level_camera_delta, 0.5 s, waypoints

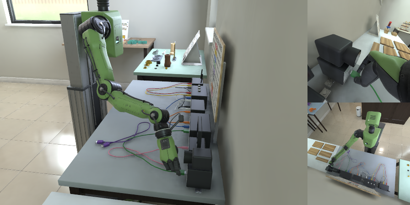R 93 615 742, 34 94 -2, -6 0 -100, 5, tips 15 33 124, 15 62 125, 7 45 62, -10 44 55. Base. Camera 663, 0 41 91, 100 0 0

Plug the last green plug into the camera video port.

R495503498498498502495t502514495i503486495m500500499r500500500 B500500500
